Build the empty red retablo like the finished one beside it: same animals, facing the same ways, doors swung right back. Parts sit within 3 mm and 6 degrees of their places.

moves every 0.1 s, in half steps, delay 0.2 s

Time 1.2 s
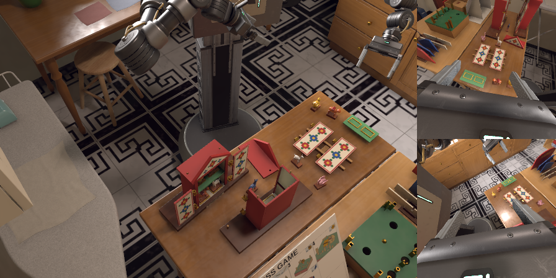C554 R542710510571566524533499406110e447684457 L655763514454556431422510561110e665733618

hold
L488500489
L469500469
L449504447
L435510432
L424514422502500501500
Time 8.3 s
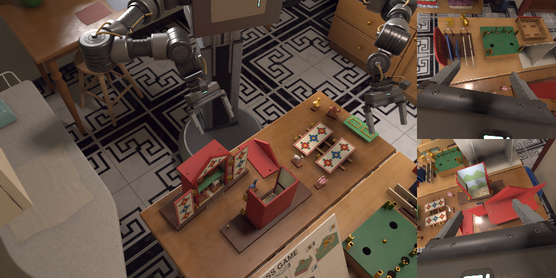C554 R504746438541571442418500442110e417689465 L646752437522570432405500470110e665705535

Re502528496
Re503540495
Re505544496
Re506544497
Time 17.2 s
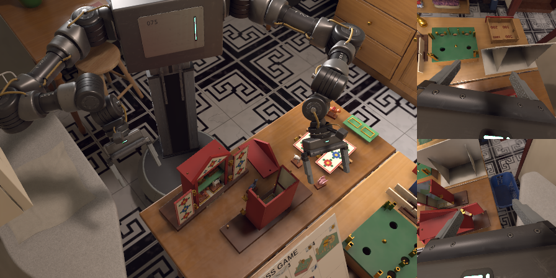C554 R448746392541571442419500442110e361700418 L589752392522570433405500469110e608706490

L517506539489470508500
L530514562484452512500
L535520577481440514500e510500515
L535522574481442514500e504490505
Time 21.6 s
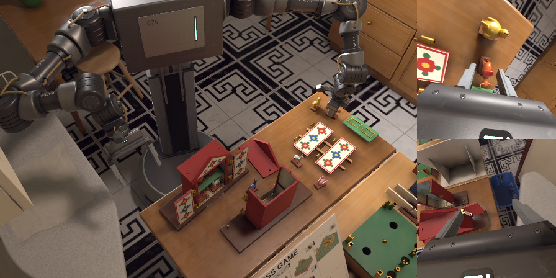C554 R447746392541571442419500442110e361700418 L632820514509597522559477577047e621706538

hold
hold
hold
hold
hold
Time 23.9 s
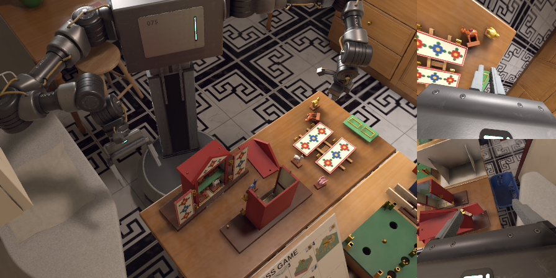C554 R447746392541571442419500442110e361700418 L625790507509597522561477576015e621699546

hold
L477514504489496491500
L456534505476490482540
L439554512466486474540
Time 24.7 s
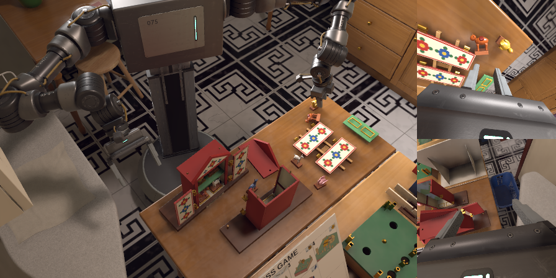C554 R447746392541571442419500442110e361700418 L610807509532595494546490588054e620703553

L468552505473490483500
L484532505482494488500
L494514503
hold
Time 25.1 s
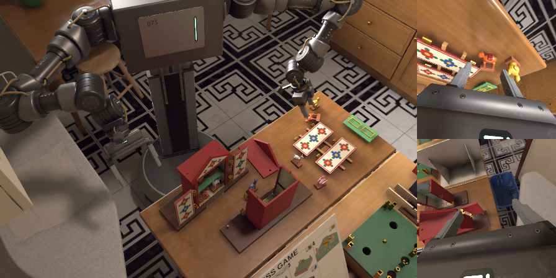C554 R447746392541571442419500442110e361700418 L604816510543588482540500592065e620709549

L499500497500500500500
hold
hold
hold
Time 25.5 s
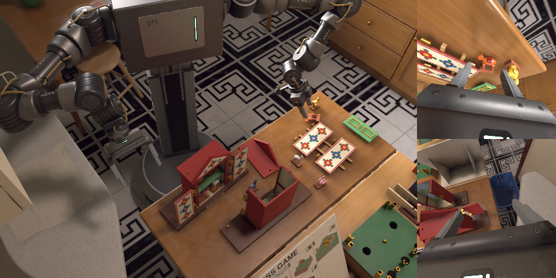C554 R447746392541571442419500442110e361700418 L603816510544588481539500592065e620709549

L508518498e499512506
L515538494497502501500
L517548494
L518542492497502501500
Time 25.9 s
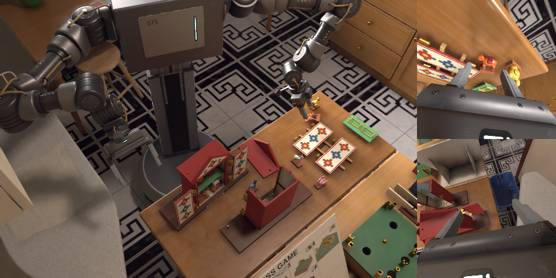C554 R447746392541571442419500442110e361700418 L605820510544588481540501592065e620711550

L512532495
L506520497499500502500
L503510499
hold
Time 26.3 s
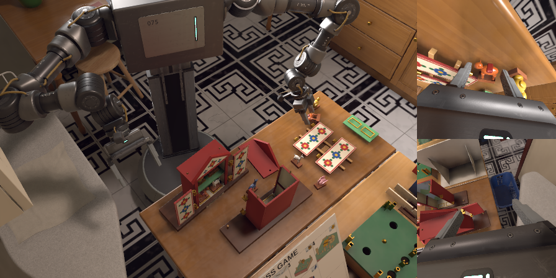C554 R448746392541571442419500442110e361700418 L608827508543588479540502592065e620715547

hold
L500500500500500500484
hold
hold
hold
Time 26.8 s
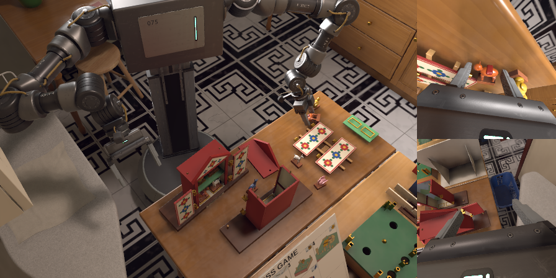C554 R447746392541571442419500442110e361700418 L608827508542588479540502592055e619715547

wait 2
L498498499500500500493
L498498499500500500504
L500500500
hold
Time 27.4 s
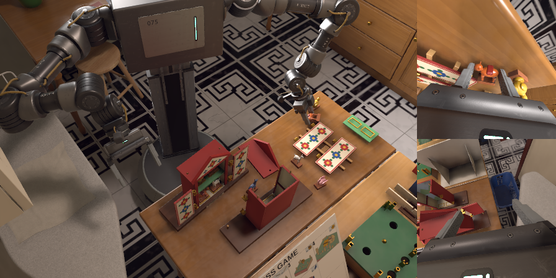C554 R447746392541571442419500442110e361700418 L608827508542588479540502592054e619715547

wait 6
L498498499
hold
hold
hold
L500488500
L500476500
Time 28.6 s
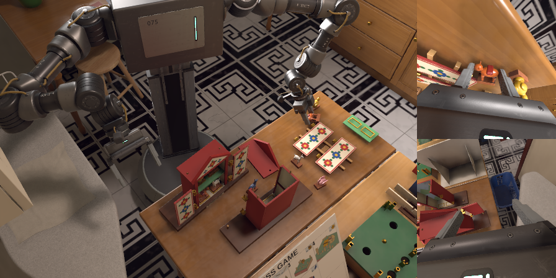C554 R447746392541571442419500442110e361700418 L607827508542588479540502592054e619715547

L499458502
L499446502
L500440500
L500444500
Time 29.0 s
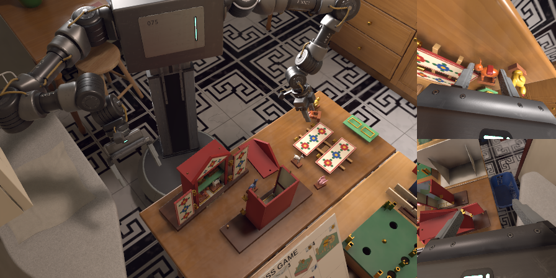C554 R448746392541571442419500442110e361700418 L607820508542588479540502592054e620710552

L500466500
hold
hold
L502500501
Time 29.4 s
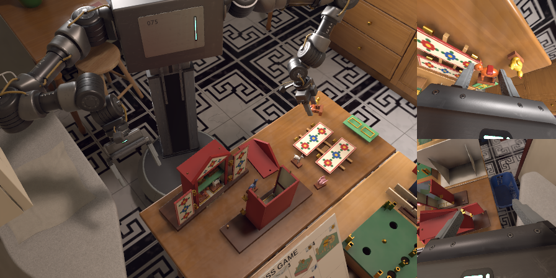C554 R447746392541571442419500442110e361700418 L607812508542588479540502592054e620706556

hold
L500498500
hold
L498500499
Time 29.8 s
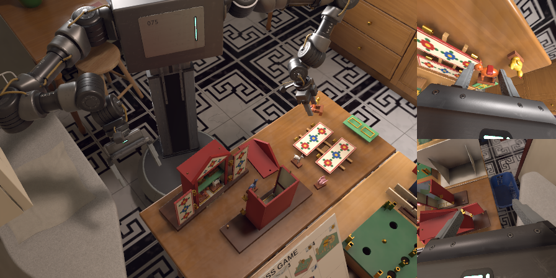C554 R447746392541571442419500442110e361700418 L608812508542588479540502592054e620706556

Le496504507
hold
hold
Le496504507
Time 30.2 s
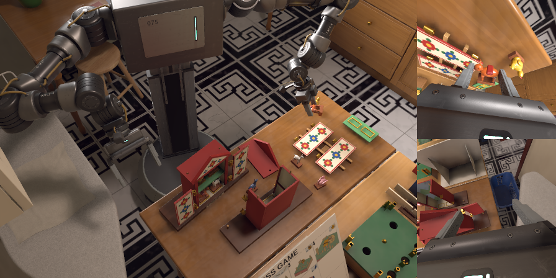C554 R448746392541571442419500442110e361700418 L607812508542588480540502592054e619707556

hold
hold
hold
Le498504508
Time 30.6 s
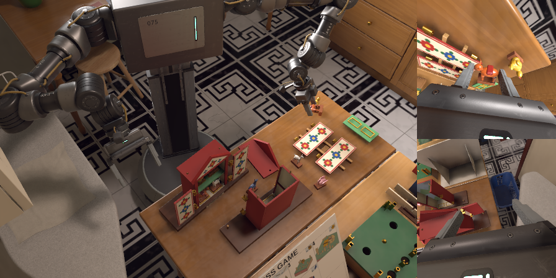C554 R447746392541571442419500442110e361700418 L607812508542588479540502592054e619707557

hold
hold
Le500504509
hold
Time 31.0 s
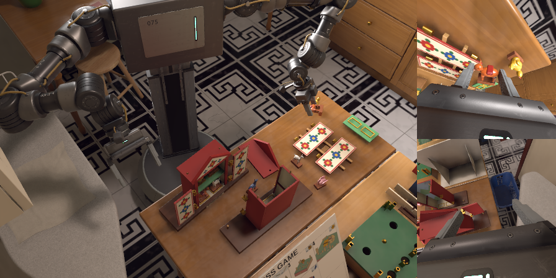C554 R447746392541571442419500442110e361700418 L607812509542588479540502592054e619708558

hold
Le498506508
hold
Le494510511
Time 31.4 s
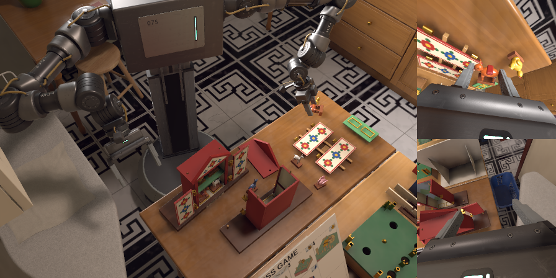C554 R447746392541571442419500442110e361700418 L607812508542588479540502592054e619709559

hold
Le495510513
Le494510515
Le492514518
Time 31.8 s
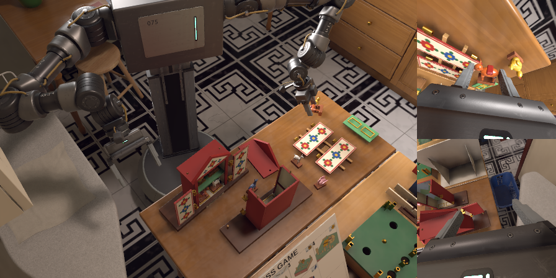C554 R447746392541571442419500442110e361700418 L607812508542588479540502592054e618710561

Le490518522
Le487524527
L497494496500500504500e493512517
L493486492501498514500
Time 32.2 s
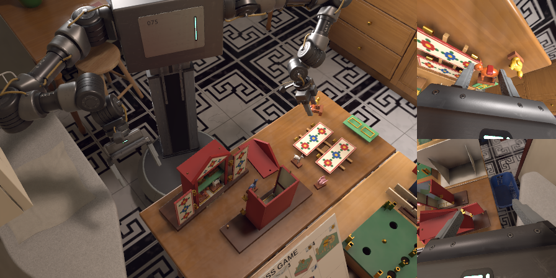C554 R447746392541571442419500442110e361700418 L607812508542588479540502592054e616714566

L484480484502494526500
L475478475505492537500
L469480469505490541500e503500490
L468484466505492541500e481568522
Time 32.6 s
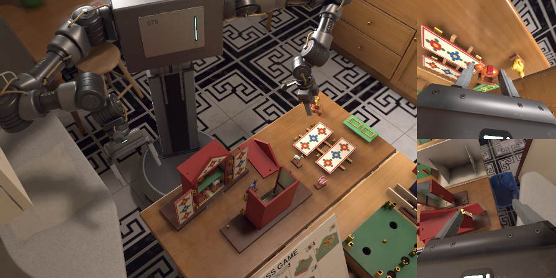C554 R447746392541571442419500442110e361700418 L604809505528594481537508593054e618710562

L469490469504492539500e455640537
L467492468505490541500e452648512
L457496458506488551500
L449498444507488558500e501538444
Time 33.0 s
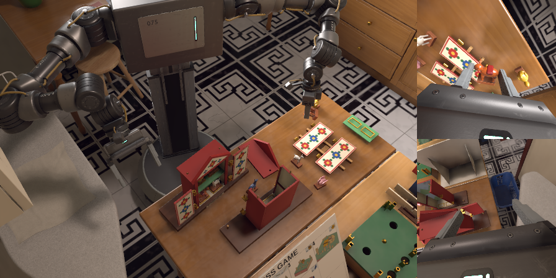C554 R448746392541571442419500442110e361700418 L598806499501599485527515595054e611730566

L443498437507488561500e508518436
L443500437506486563500e506516435
L444504440505486565500e504516436
L447510443505486562500e502518435
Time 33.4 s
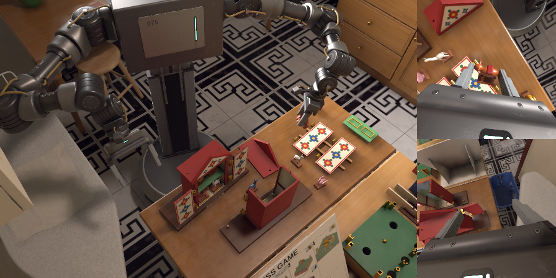C554 R447746391541571442419500442110e361700418 L587806487461591488511517598054e612737554

L451512443505486562500e497520432
L456516448505486557500e491526429
L463520455503488552500e488526427
L469524465504490546500e484524425
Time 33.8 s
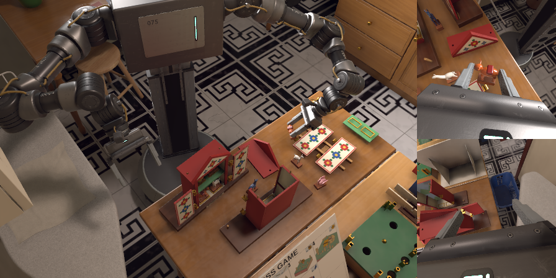C554 R448746392541571442419500442110e361700418 L577808475427567486494515599054e611741540

L481528476503492536500e483520427
L489532487502494526500e483518436
L496532495502496513500e488512455
L498526499e495508472
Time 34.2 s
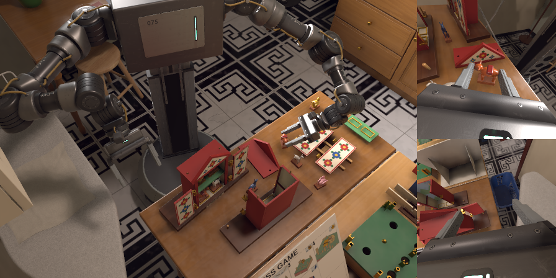C554 R448746392541571442419500442110e361700418 L572814470413545482485510598054e607745525

L500518500500500500500e495502484
L499512502e499500490
Le502500496
hold
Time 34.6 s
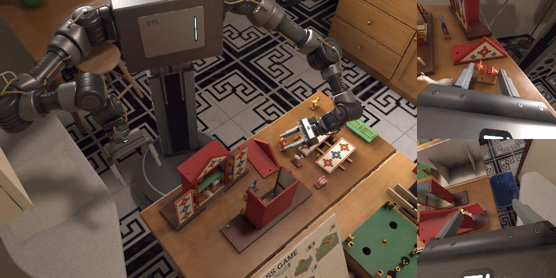C554 R447746392541571442419500442110e361700418 L572818470412544482484509598054e606746521

hold
hold
L500500500500500500512
hold
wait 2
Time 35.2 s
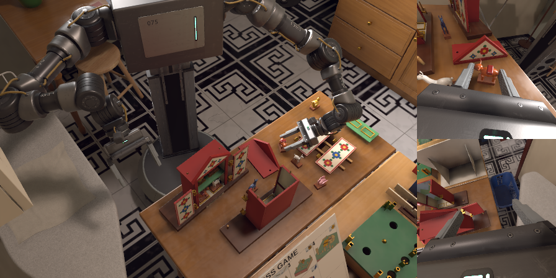C554 R447746392541571442419500442110e361700418 L572819470412544482484509598054e606746521

hold
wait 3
L520484504e512478500
L538470510e524460497
L549462511498506495500e530444491
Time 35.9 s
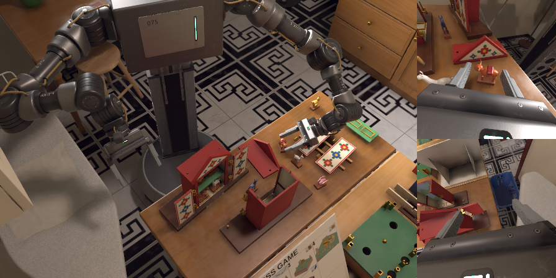C554 R447746392541571442419500442110e361700418 L572818470412544482485509598066e607745521

L545462513495516488500e529436484
L533464511490534476500e527424480
L514468512486548463500e527430485
L495470509484558455500e522432489
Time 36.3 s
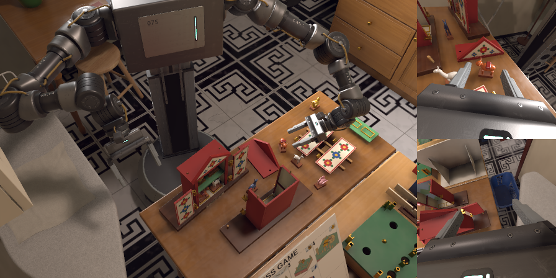C554 R448746392541571442419500442110e361700418 L581811472413548488493512599066e613732518

L485472506481564451481e516438484
L476476503481568448500e509448480
L471480498481568448500e503450465
L469484494481566448500e498448451
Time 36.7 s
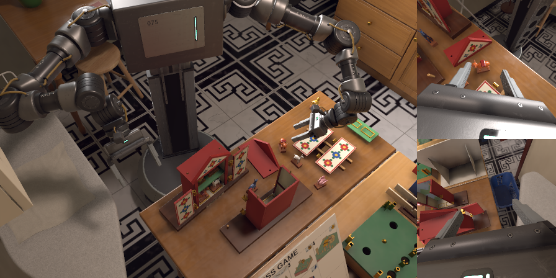C554 R447746392541571442419500442110e361700418 L580805473433573513538519590063e616719516

L468488492481566448500e488446434
L466494491481566448500e477448414
L466500491481566451500e464456400
L475510491484560455500e452470396
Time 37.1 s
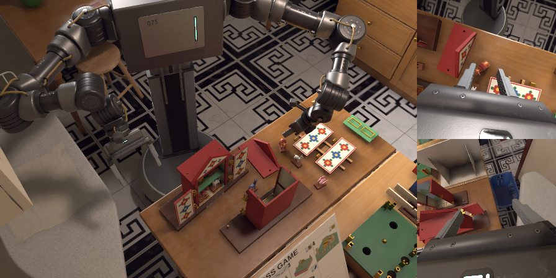C554 R448746392541571442419500442110e361700418 L573802472480595523583505555047e614709503

L484518491485554457500e445488401
L494522494487544465500e450492417
L500518496490532476500
L503510499495516488500
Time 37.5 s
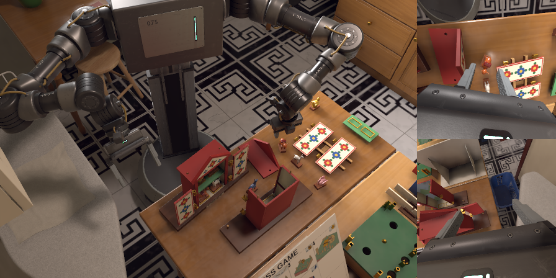C554 R447746392541571442419500442110e361700418 L570805470516598513596482520047e604705483

L502504501
hold
L500502500500500500500
hold
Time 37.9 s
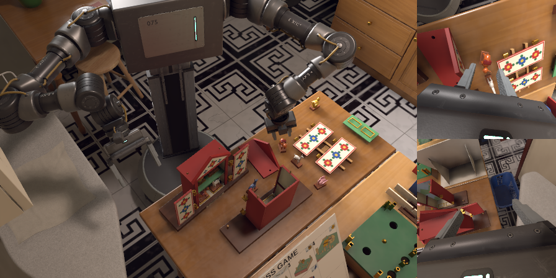C554 R447746392541571442419500442110e361700418 L570807470522597509596477514047e601705480

hold
L505522503
L511544504
L515556506501498498500
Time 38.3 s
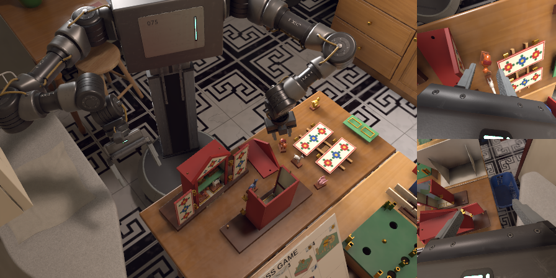C554 R447746392541571442419500442110e361700418 L570807470522597509596477513047e601707480

L516554504
L510540503
L505526503
hold
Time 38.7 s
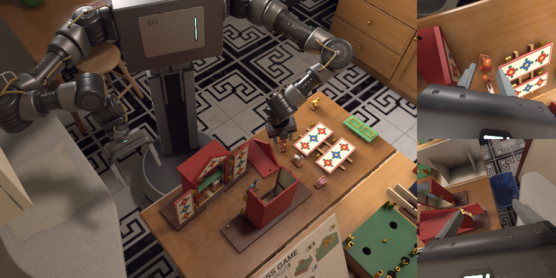C554 R448746392541571442419500442110e361700418 L573818471523597510596476514047e601714482

L502504501
hold
L500500500500500500467
hold
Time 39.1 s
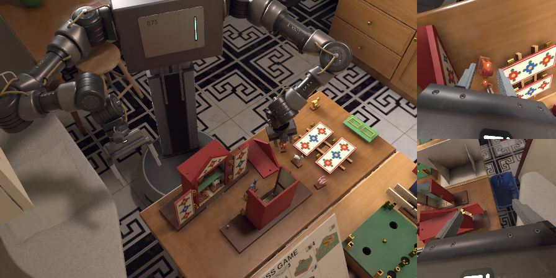C554 R447746392541571442419500442110e361700418 L573820471523597510596476514047e601715482

hold
hold
hold
hold
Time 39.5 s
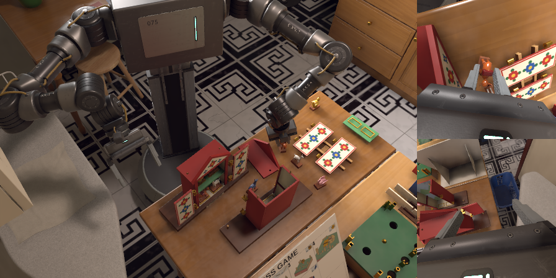C554 R447746392541571442419500442110e361700418 L573820471523597510596476514021e601715482

hold
L500500500500500500493
L500500500500500500504
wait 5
L500476500500502500500
L501452498500504500500e509462500
L504426489500514500500e512440500
L507412479500526500500e509432500
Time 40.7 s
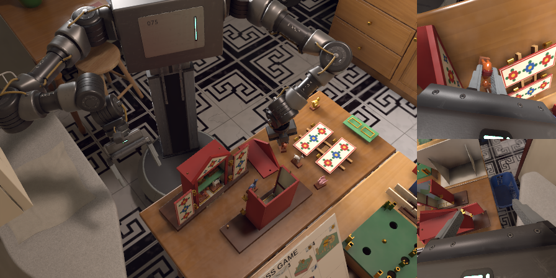C554 R448746392541571442419500442110e361700418 L573817471523597510596476513020e602712482

L503402465500534500500e506422497
L497400452500538500500e489406483
L484408438501540498500e477414471
L473420425501540498500e464428462
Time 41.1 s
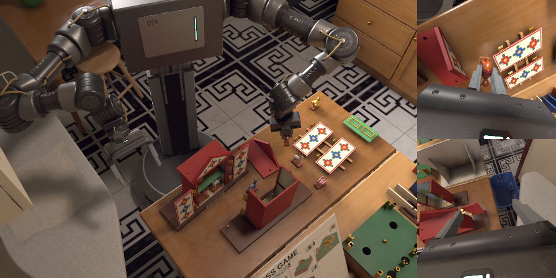C554 R447746392541571442419500442110e361700418 L574799466523597505597477495020e603696481

L458442415500540500500
L449462406500540500500
L441490404500540500500
L437510403500542500500
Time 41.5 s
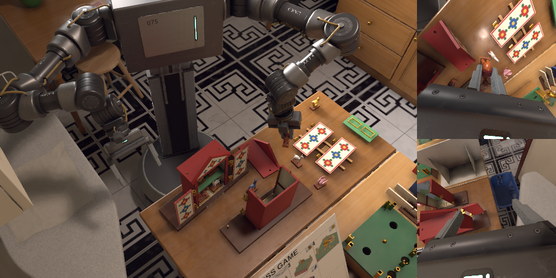C554 R447746392541571442419500442110e361700418 L568785450524597498592476468020e594685473

L435530411500540500500
L436546417498540499500e433528447
L440564426497540501500e443550455
L449574435497540501500e453564465
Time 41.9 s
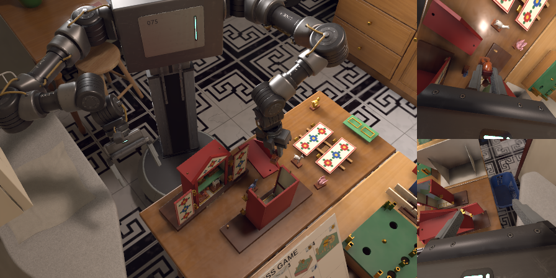C554 R447746392541571442419500442110e361700418 L555788431523597492579477443020e580689461

L472576448498532499500
L496574457498524495500
L522552453496514491500
L535538453496506486500
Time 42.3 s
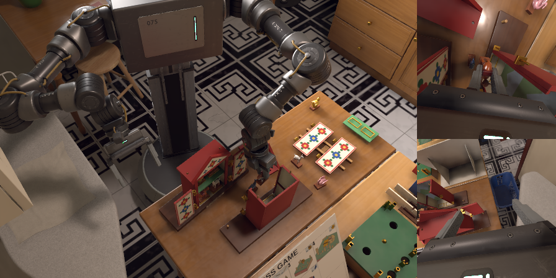C554 R447746392541571442419500442110e361700418 L546802419521597486562476425020e572701455

L536528463497502485500
L528526474497500485500
L517518486497500489500
L507510495497500494500
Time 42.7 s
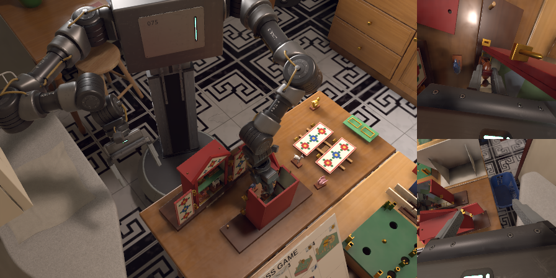C554 R447746392541571442419500442110e361700418 L552810410529594484556470423020e566706452

L505506498497500496500
L505506498498500495500
L503504499
hold
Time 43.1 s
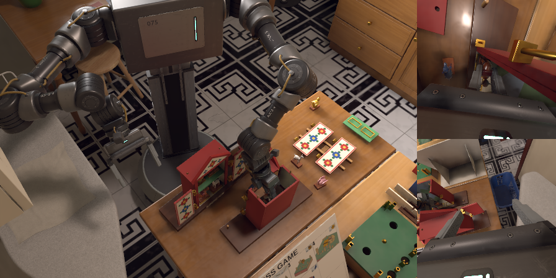C554 R447746392541571442419500442110e361700418 L554813409534592482554465424020e564708452

hold
hold
hold
L500502500
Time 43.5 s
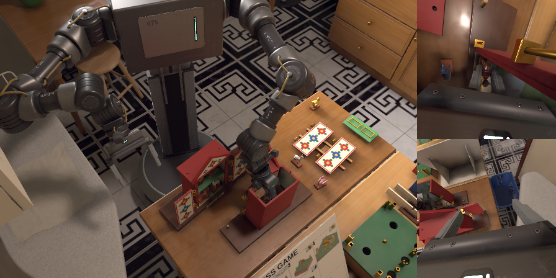C554 R447746392541571442419500442110e361700418 L554813409535592482554465424020e564708452

L500504500
L500506500
L500504500
L497504501
L495502502499500502500
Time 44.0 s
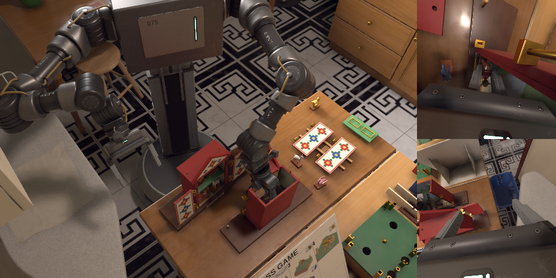C554 R447746392541571442419500442110e361700418 L554814409535592482554465424020e564709452

L493500501
L495500502502498501500
L498500499504498505500
L501502498507500508500
